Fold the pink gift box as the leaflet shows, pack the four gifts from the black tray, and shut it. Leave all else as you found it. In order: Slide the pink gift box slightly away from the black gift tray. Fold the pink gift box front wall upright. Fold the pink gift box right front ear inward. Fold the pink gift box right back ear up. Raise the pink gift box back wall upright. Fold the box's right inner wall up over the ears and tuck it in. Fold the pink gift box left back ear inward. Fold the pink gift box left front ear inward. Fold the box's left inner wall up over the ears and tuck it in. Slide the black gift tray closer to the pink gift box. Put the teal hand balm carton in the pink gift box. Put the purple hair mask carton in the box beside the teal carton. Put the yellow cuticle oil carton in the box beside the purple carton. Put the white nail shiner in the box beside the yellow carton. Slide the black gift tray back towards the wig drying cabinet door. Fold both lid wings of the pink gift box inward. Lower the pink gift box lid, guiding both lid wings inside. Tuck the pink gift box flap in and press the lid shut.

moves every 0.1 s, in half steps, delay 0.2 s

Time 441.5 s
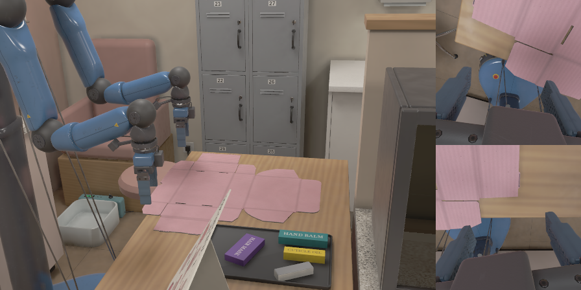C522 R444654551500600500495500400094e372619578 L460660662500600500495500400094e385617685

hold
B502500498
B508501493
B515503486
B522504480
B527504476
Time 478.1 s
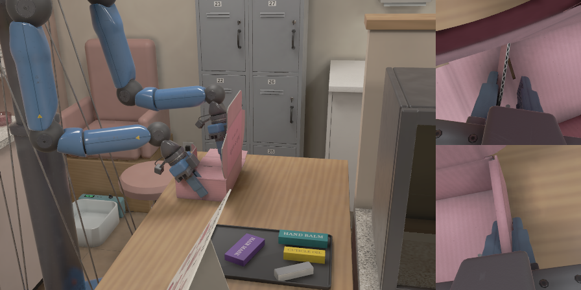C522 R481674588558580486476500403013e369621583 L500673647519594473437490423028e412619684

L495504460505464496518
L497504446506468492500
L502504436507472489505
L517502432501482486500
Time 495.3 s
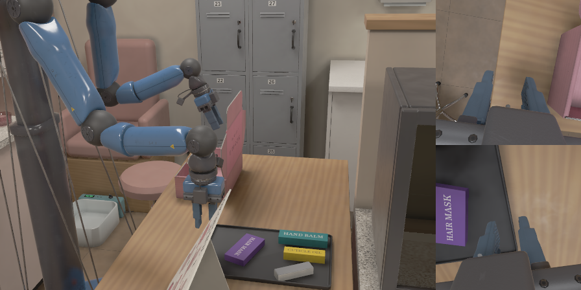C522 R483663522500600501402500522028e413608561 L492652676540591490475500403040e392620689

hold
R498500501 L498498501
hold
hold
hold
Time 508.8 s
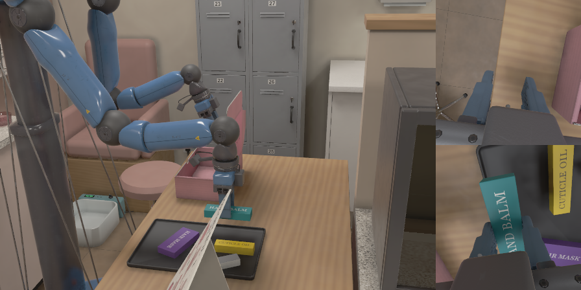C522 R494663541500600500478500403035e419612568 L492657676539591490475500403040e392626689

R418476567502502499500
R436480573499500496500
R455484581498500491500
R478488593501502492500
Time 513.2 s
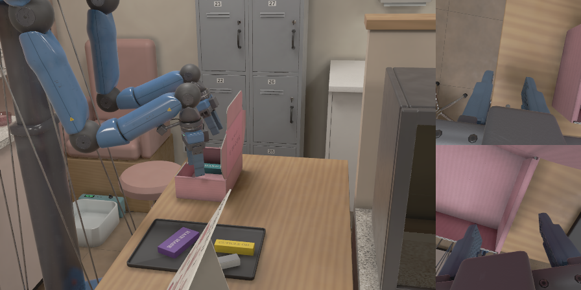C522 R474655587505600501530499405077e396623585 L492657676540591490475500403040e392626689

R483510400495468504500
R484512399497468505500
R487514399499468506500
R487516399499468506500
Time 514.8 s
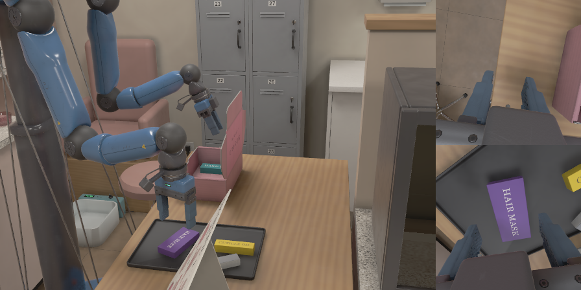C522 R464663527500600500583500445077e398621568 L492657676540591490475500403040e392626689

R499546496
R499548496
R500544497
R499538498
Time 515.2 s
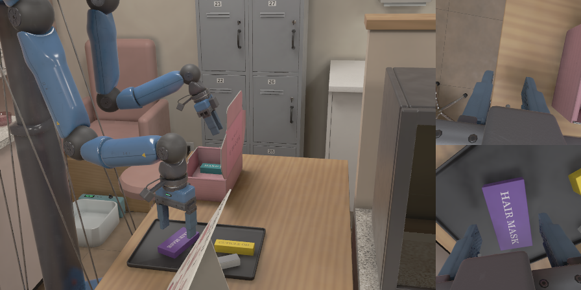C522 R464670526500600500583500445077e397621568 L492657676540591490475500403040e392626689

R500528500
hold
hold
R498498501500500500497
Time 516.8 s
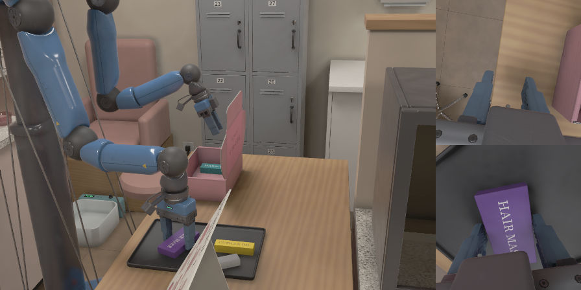C522 R464678526500600500583500444062e397621569 L492657676540591490475500403040e392626689

R500500500500500500497
hold
R500500500500500500497
hold
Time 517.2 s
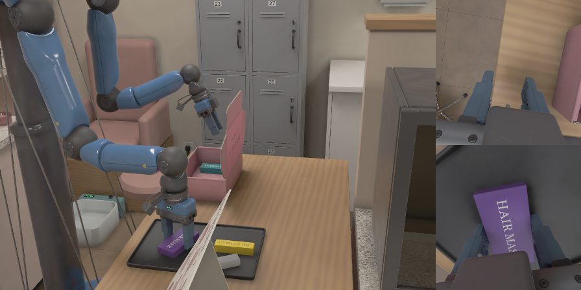C522 R464678526500600500583500445056e397621569 L492657676540591490475500403040e392626689

R500498500500500500497
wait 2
R498492501
R498456501
R500424500
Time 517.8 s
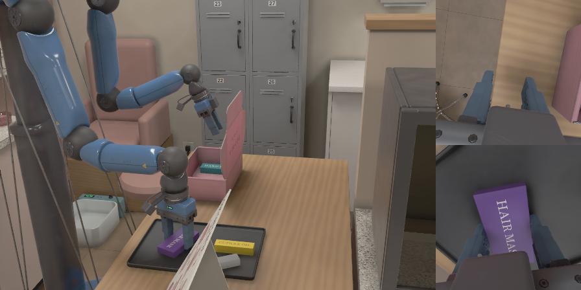C522 R464678526500600500583500445054e397621569 L492657676540591490475500403040e392626689

R500442500
hold
R500498500
hold
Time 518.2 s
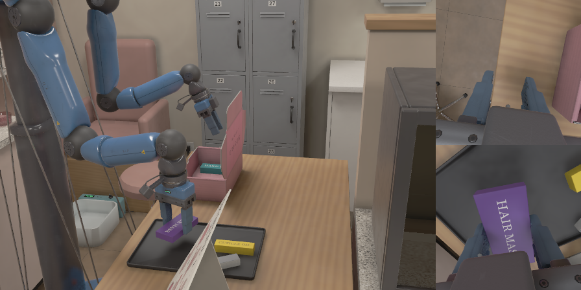C522 R464666526500600500583500445054e397621568 L492657676540591490475500403040e392626689

hold
hold
R506490542500514500500
R512480584500530500500
R512478599500536500500
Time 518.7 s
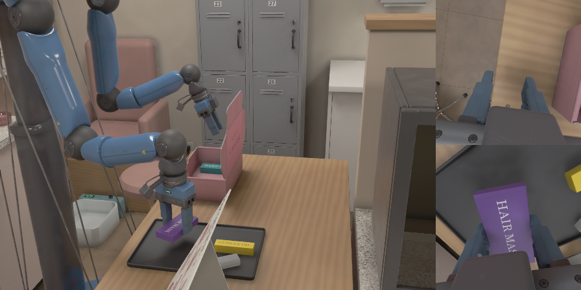C522 R464666526500600500583500445054e398621568 L492657676540591490475500403040e392626689

R513478598500536500500
R513478598501536502500
R515478597502536499500
R515480597500536497500
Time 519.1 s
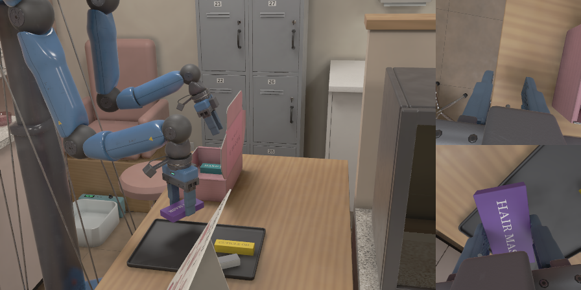C522 R467662546500600499567500426054e395623575 L492657676540591490475500403040e392626689

R515482597502536496500
R519484596502536496500
R523488597502536496500
R528490596503534497500
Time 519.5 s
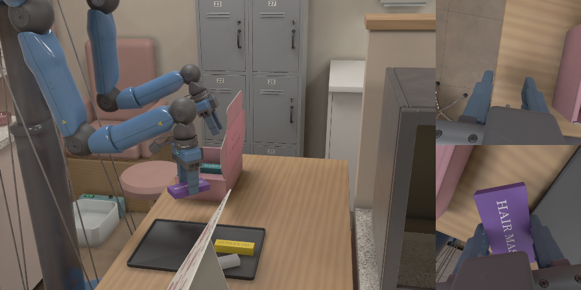C522 R471658567502600499544499410054e394623580 L492657676540591490475500403040e392626689

R528494594503534500500
R531496594503536503500
R533498594503536503500
R533498594503536503500
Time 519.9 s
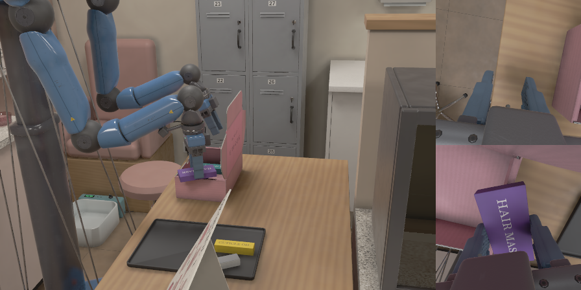C522 R476656588503600499518499402054e399622585 L492657676540591490475500403040e392626689

R532498593503536503500
R532500590501536502500
R529508582500534500500
R519532552500520500500
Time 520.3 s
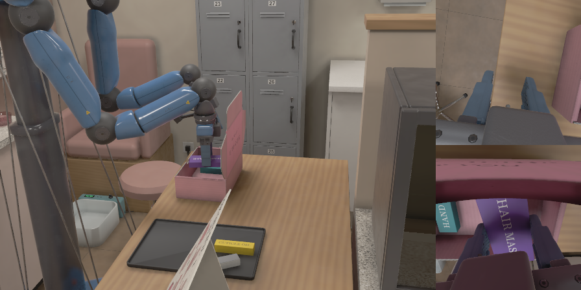C522 R484656609500600500490500400054e408618592 L492657676540591490475500403040e392626689

R509554521502506499500
R501572504
R499578498
R499564498
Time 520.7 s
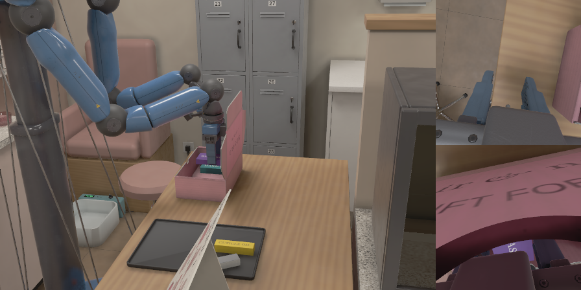C522 R488663622500600500474500403054e413615597 L492657676540591490475500403040e392626689

R499546498500500500508
R500526500
hold
hold
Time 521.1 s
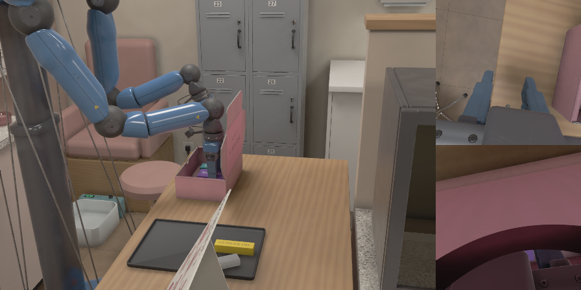C522 R488677621499600500475500403054e412616597 L492657676540591490475500403040e392626689

hold
hold
R497454500
R496410501
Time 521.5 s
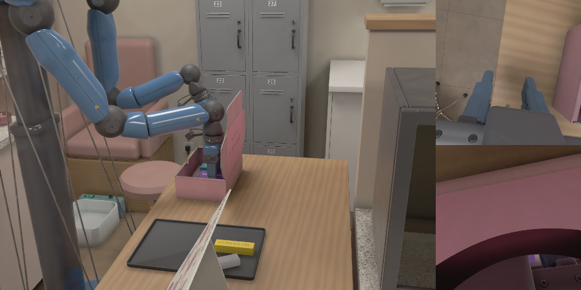C522 R488678621500600500475500403062e412616597 L492657676540591490475500403040e392626689

R494402499
R492416491500500500497
R486444465
R479474437
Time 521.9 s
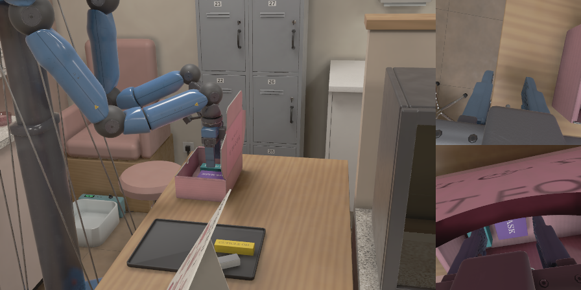C522 R487661621500600500475500403062e412616597 L492657676540591490475500403040e392626689

R473492416500500500497
R468498405
R467500400500500497497
R467500400499498496500
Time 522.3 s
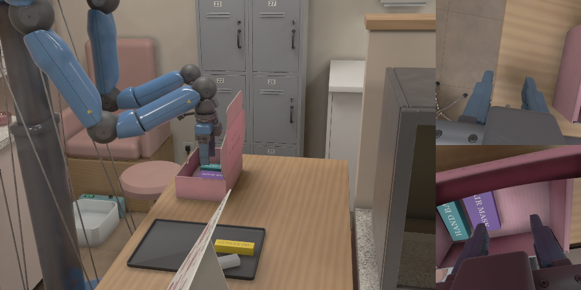C522 R482656606500600501475501403056e408619592 L492657676540591490475500403040e392626689

R468500402498498494497
R471500399
R481502399497500500497
R495504396497500503500
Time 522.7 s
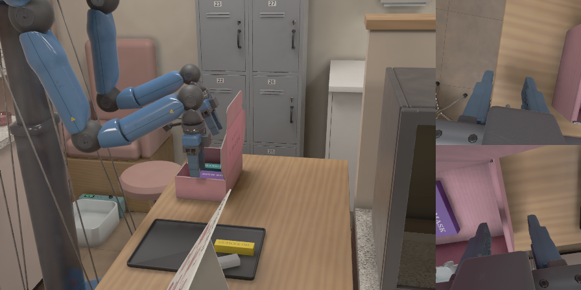C522 R475656584504600501476502403050e398622584 L492657676540591490475500403040e392626689

R510506396499500506500
R524508400501500507500
R538510404
R549512408
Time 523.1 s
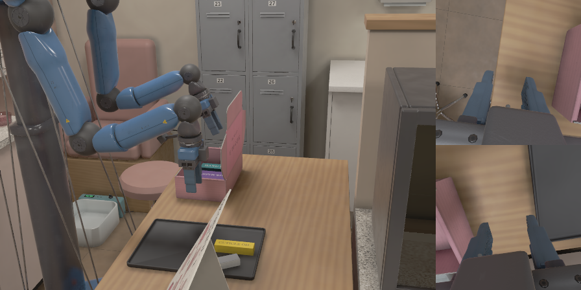C522 R475657561502600501476501403047e398622579 L492657676540591490475500403040e392626689

R554512411
R558510413497498500500
R560510412
R560512412
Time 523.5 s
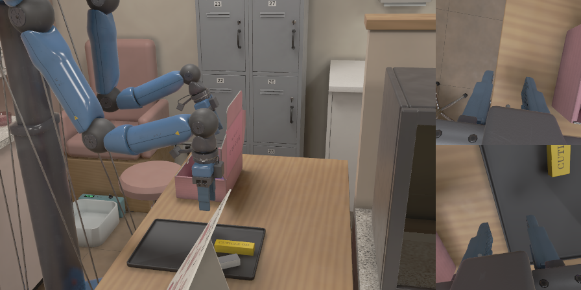C522 R485660541500600501476501403047e410617570 L492657676540591490475500403040e392626689

R559512415
R555510421
R534504454
R514500486
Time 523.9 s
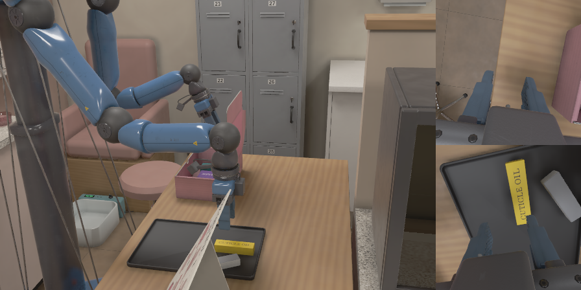C522 R498663521500600500477500403047e425605559 L492657676540591490475500403040e392626689

hold
R500496503
hold
R501504502
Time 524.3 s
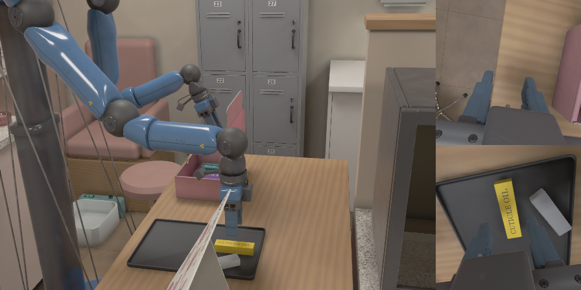C522 R501663517500600500477500403047e430599554 L492657676540591490475500403040e392626689

R502522499
R500542500500498500500
R500548500
R500544500
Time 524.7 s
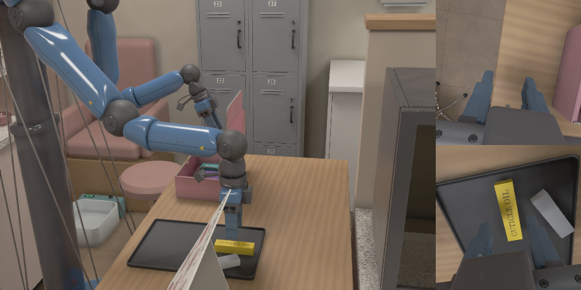C522 R501666517500600500477500403047e430599554 L492657676540591490475500403040e392626689

R500540500
R500534500
R500520500
hold
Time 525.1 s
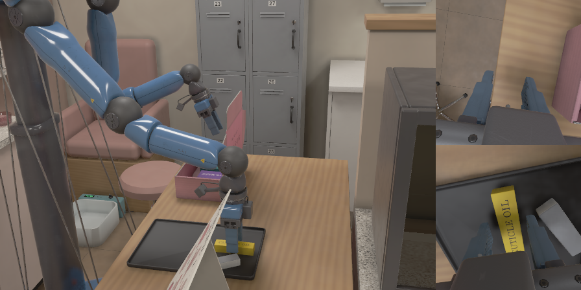C522 R501676517500600500478500403047e432597553 L492657676540591490475500403040e392626689

hold
R498498501500500500497
hold
hold
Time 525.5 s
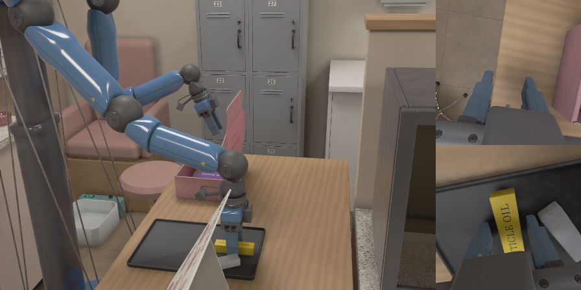C522 R501678517500600500478500403047e433596553 L492657676540591490475500403040e392626689

hold
hold
R500500500500500500497
hold
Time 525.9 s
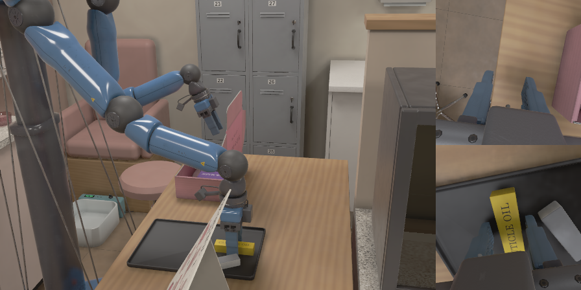C522 R501678518500600500478500403044e432596553 L492657676540591490475500403040e392626689

R500498500500500500497
hold
R500498500500500500497
hold
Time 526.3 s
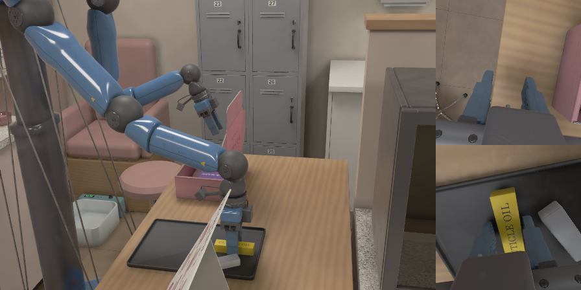C522 R501678518500600500478500403038e432596553 L492657676540591490475500403040e392626689

R500500500500500500497
hold
R500500500500500500497
hold
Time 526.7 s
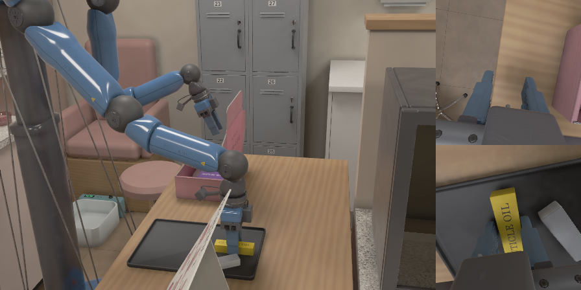C522 R501678518500600500478500403032e433596553 L492657676540591490475500403040e392626689

R500498500500500500497
hold
R500500500500500500497
hold
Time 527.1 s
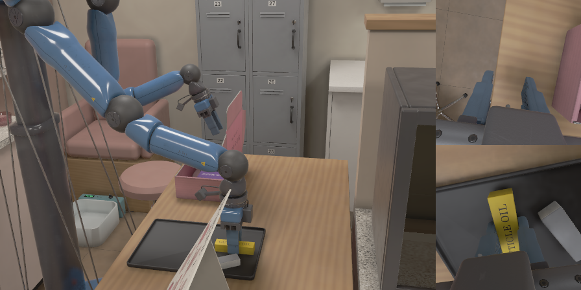C522 R501678518500600500478500403026e433596553 L492657676540591490475500403040e392626689

hold
R500494500
R500456500
R500424500
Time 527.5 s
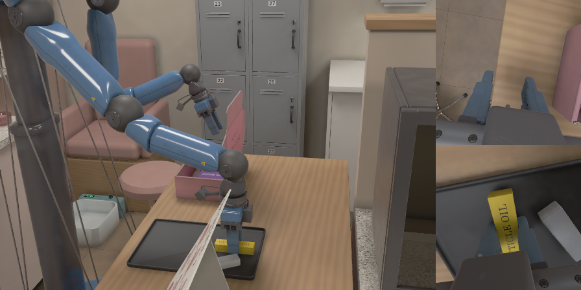C522 R501678518500600500478500403025e433596553 L492657676540591490475500403040e392626689

R497442500
hold
R498498501
hold
